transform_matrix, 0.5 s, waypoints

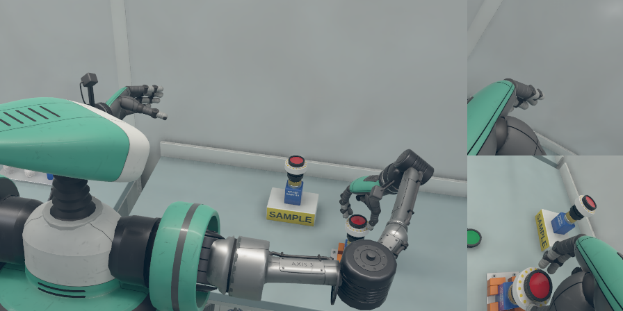R 451 -500 145, 0 -1 -100, 56 83 -1, 50, tips 15 15 125, 23 79 126, 6 79 126, -10 40 66, -21 39 59. L 482 -14 374, 38 -90 -20, -92 -38 -1, 96, tips 15 12 123, 21 -106 124, 4 -106 125, -13 -107 122, -28 -104 102. Base. Camera -754 -450 1126, 81 17 -57, 21 -98 1
right matrix: -0.829 0.559 0.001 0.451 0.559 0.829 -0.007 -0.500 -0.005 -0.005 -1.000 0.145; gripper: 0.050; thumb: 0.015 0.015 0.125; index: 0.023 0.079 0.126; middle: 0.006 0.079 0.126; ring: -0.010 0.040 0.066; little: -0.021 0.039 0.059
left matrix: 0.072 -0.924 0.376 0.482 -0.190 -0.382 -0.904 -0.014 0.979 -0.006 -0.203 0.374; gripper: 0.096; thumb: 0.015 0.012 0.123; index: 0.021 -0.106 0.124; middle: 0.004 -0.106 0.125; ring: -0.013 -0.107 0.122; little: -0.028 -0.104 0.102
base: 0.000 0.000 0.000

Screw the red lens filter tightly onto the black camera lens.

right matrix: -0.992 -0.129 -0.009 0.452 -0.129 0.992 -0.005 -0.499 0.010 -0.004 -1.000 0.143; gripper: 0.020; thumb: 0.016 0.035 0.121; index: 0.023 0.065 0.123; middle: 0.006 0.066 0.123; ring: -0.010 0.040 0.064; little: -0.021 0.039 0.057
left matrix: 0.072 -0.924 0.375 0.483 -0.189 -0.382 -0.905 -0.013 0.979 -0.006 -0.202 0.374
